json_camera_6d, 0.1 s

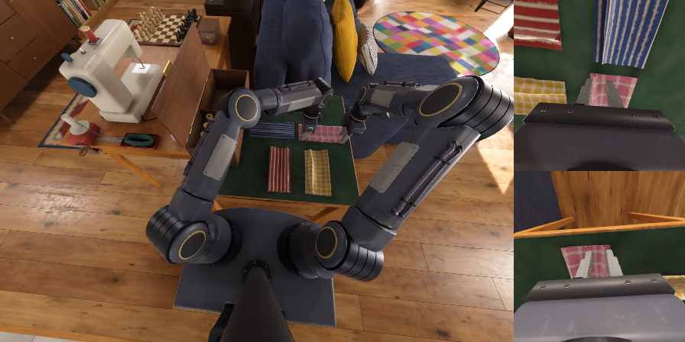R 391 -158 773, 0 43 90, -7 90 -43, 26. L 211 -170 779, 0 43 90, 7 -90 43, 26. Base. Head 6 64. Camera 656, 0 -43 -90
{"right": {"position": [0.391, -0.158, 0.773], "rotation": [0.997, 0.062, -0.033, -0.071, 0.899, -0.432], "gripper": 0.026}, "left": {"position": [0.211, -0.170, 0.779], "rotation": [-0.998, -0.063, 0.030, 0.070, -0.900, 0.431], "gripper": 0.026}, "base": [0.000, 0.000, 0.000], "head": [0.101, 1.122]}

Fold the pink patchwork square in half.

{"right": {"position": [0.391, -0.159, 0.769], "rotation": [0.997, 0.062, -0.034, -0.071, 0.899, -0.432], "gripper": 0.026}, "left": {"position": [0.211, -0.172, 0.776], "rotation": [-0.998, -0.052, 0.024, 0.057, -0.900, 0.432], "gripper": 0.026}, "base": [0.000, 0.000, 0.000], "head": [0.101, 1.122]}
